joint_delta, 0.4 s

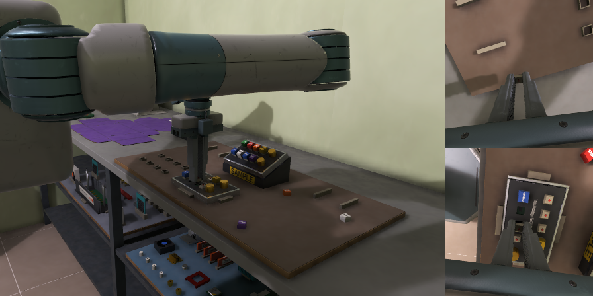R joints 93 16 -100 118 -92 81 11, 463 6 57, 0 0 -100, 100 1 0, 15. L joints 89 47 -91 83 90 -89 -63, 681 363 81, 0 0 -100, -99 15 0, 15. Torso joints 660. Base. Camera -46 -742 397, 60 75 -28, 79 -61 3

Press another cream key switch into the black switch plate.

R486499490497481493501493 L500500500499500500500493 B500500500
